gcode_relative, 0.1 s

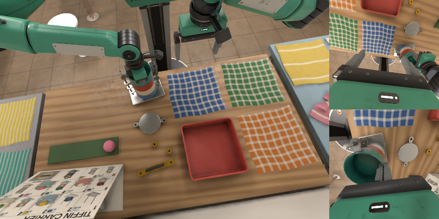R 443 -111 195, 0 1 -100, 98 19 0, 2. L 492 95 379, 0 0 -100, 0 -100 0, 110. Base. Camera 816 -29 763, -36 -1 -93, 14 99 -6

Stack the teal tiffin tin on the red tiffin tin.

T1 G91 G1 X0.0 Y0.0 Z-1.4 A0.0 B0.0 C0.0 S0.4
